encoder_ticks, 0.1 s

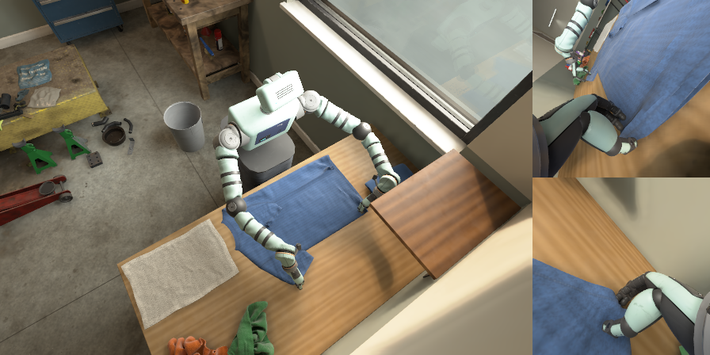R joints 74 38 -40 51 66 -69 42, 744 -258 13, 0 0 -100, 100 0 0, 33, tips 12 11 104, 18 55 105, 4 59 105. L joints 75 51 -56 56 -90 80 74, 647 236 14, 17 -1 -98, 0 100 -1, 28, tips 13 -19 104, 17 -65 105, 4 -55 105. Torso joints 167. Base. Camera 833 -513 1342, -40 28 -88, 53 85 3
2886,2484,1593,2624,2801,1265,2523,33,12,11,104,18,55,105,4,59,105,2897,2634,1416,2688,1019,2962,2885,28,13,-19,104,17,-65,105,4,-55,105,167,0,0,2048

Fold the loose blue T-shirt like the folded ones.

2884,2481,1592,2621,2797,1274,2519,24,12,17,104,18,50,105,4,55,105,2898,2631,1414,2683,1016,2962,2883,9,13,-23,104,17,-61,105,4,-50,105,166,0,0,2048
